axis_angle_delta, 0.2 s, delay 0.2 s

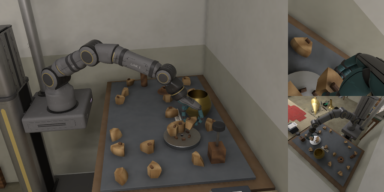R 626 -276 103, -6 1 -100, 93 -37 -5, 32, tips 13 16 104, 17 60 105, 3 60 105. Base. Camera 426 -1177 694, 2 89 -46, 100 -5 -5

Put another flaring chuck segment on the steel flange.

position: 0.3 -0.7 -1.7; rotation: 0.06 -0.13 -0.99 2.0; gripper: 1.7; thumb: 0.0 1.1 -0.2; index: -0.1 -0.8 -0.2; middle: 0.0 -0.3 -0.1
base: 0.0 0.0 0.0
